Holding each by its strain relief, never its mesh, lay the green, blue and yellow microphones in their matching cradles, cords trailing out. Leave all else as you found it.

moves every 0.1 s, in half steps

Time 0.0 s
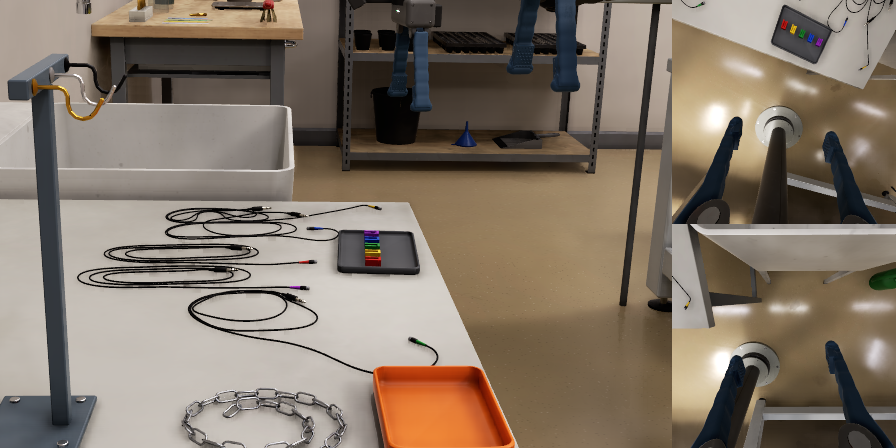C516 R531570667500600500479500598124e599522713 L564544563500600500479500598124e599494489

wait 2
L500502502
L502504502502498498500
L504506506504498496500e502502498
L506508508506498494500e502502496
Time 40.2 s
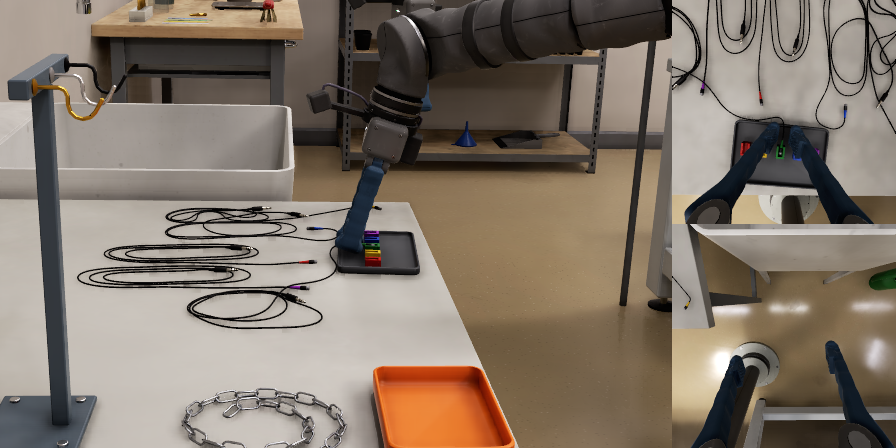C516 R531570667500600500479500598124e599522713 L505596557472596502506500600016e591513511

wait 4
L500502498
hold
L500502498500500500484
L500500500
hold
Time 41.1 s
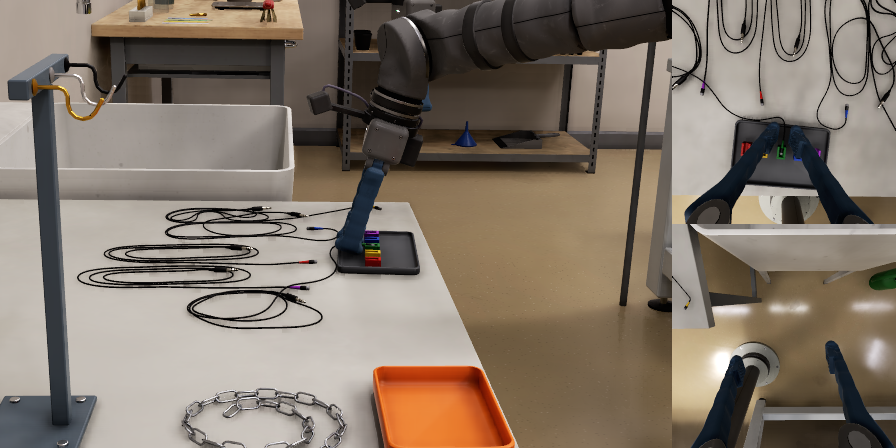C516 R531570667500600500479500598124e599522713 L506597556472596502506500600016e591513511

hold
hold
hold
hold
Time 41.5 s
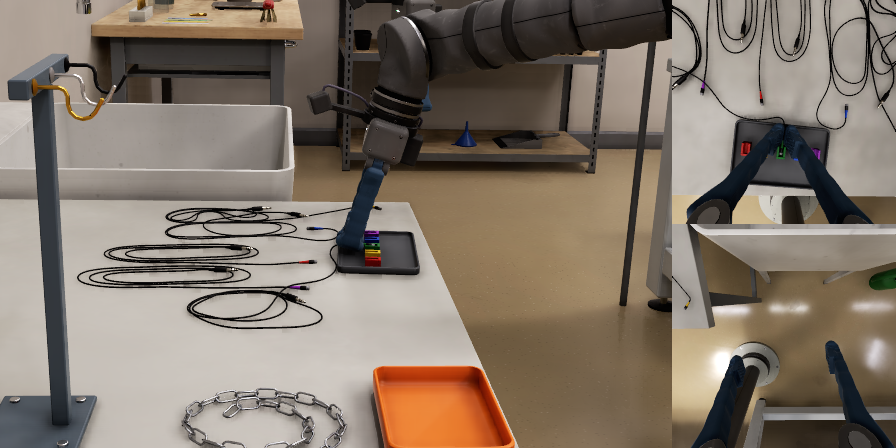C516 R531570667500600500479500598124e599522713 L506597556472596502506500600001e591513511

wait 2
L502500500
L504500500
L504500498
hold
L502500498
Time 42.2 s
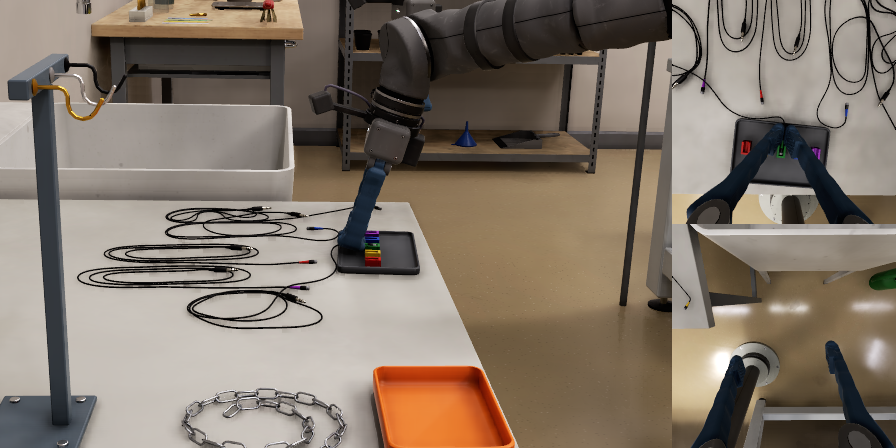C516 R531570667500600500479500598124e599522713 L506597556472596502506500600001e591513510

hold
hold
hold
L500502502500500500510
L500502502500500500507
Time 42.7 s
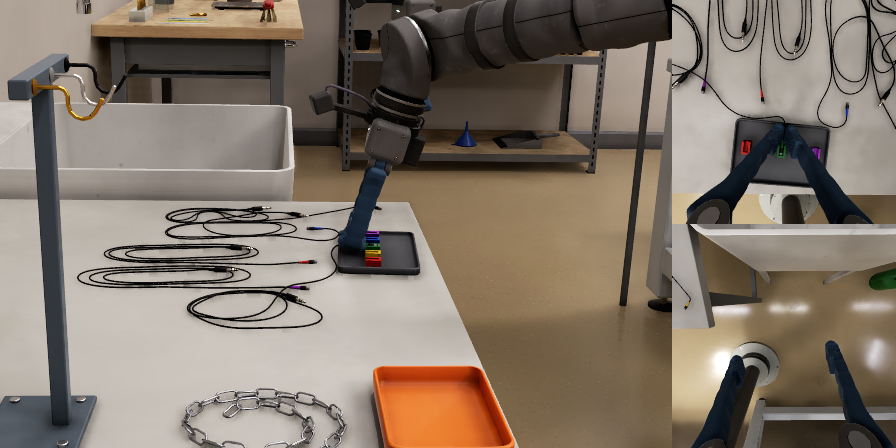C516 R531570667500600500479500598124e599522713 L506597556472596502506500600001e591513510

hold
L502500500
hold
hold
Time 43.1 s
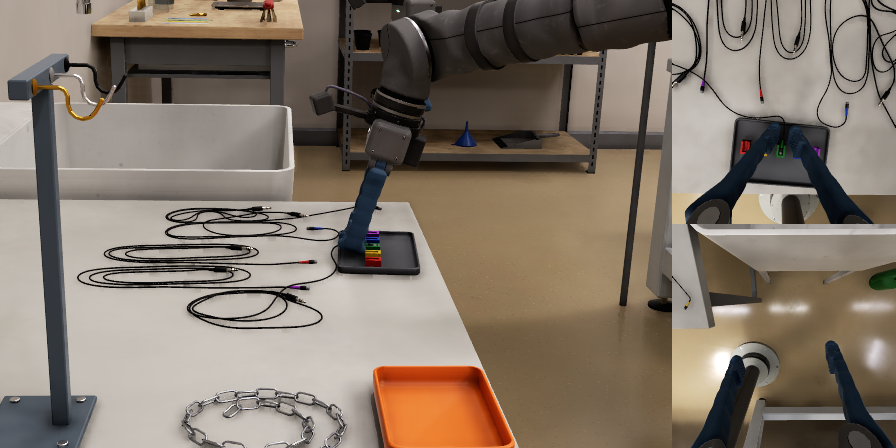C516 R531570667500600500479500598124e599522713 L506597556472596502506500600013e591513510

L498494500
L498486500
L498476500500498506500
L500470500501496516500
